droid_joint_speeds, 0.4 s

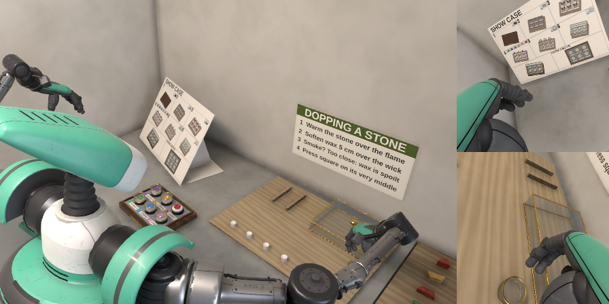R joints 89 62 -81 53 120 -72 -68, 583 -459 68, 0 0 -100, 62 79 0, 49, tips 15 15 124, 24 79 125, 6 78 125, -10 40 66, -21 39 60. L joints -50 75 107 115 96 -100 11, 331 463 325, 0 0 -100, -100 0 0, 96, tips 15 12 123, 21 -106 124, 4 -106 125, -13 -107 122, -28 -104 102. Torso joints 230. Base. Camera -309 -637 932, 69 49 -53, 59 -81 1

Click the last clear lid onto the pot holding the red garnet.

[-0.16, -0.03, 0.03, -0.05, 0.04, 0.11, -0.10, 0.56, 0.000, 0.010, 0.000, 0.000, -0.010, 0.000, 0.000, -0.010, 0.000, 0.000, 0.000, 0.000, 0.000, 0.000, 0.000, 0.00, 0.00, 0.00, 0.00, 0.00, 0.00, 0.00, 0.00, 0.000, 0.000, 0.000, 0.000, 0.000, 0.000, 0.000, 0.000, 0.000, 0.000, 0.000, 0.000, 0.000, 0.000, 0.000, 0.000, 0.000, 0.000, 0.000]
